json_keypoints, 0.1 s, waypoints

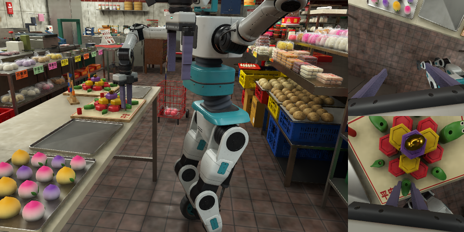R 412 -165 48, 0 1 -100, -81 -58 -1, 30. L 326 407 323, 0 0 -100, 0 -100 0, 128. Base. Camera 582 1174 467, -29 -90 -34, -95 30 2
{"right": {"points": [411.6, -165.5, 167.6, 432.1, -150.2, 47.7, 391.6, -179.2, 47.4]}, "left": {"points": [325.5, 407.1, 443.4, 325.8, 333.1, 323.4, 325.5, 481.1, 323.4]}, "base": [0.0, 0.0, 0.000]}

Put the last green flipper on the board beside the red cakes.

{"right": {"points": [411.9, -165.2, 153.0, 432.3, -150.2, 33.2, 392.1, -178.9, 32.9]}}
